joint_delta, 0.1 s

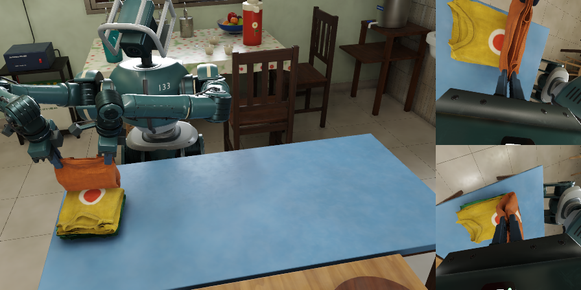R joints 120 45 -105 90 127 -107 -46, 416 -229 994, -32 7 -94, -95 -5 32, 8. L joints 103 3 -81 71 -60 96 -11, 412 -90 993, -28 -24 -93, -95 -6 30, 7. Torso joints 263. Base. Camera 1337 197 1578, -86 3 -52, 5 100 -4

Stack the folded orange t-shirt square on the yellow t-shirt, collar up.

R481483499470485506483496 L490492492467488503471498
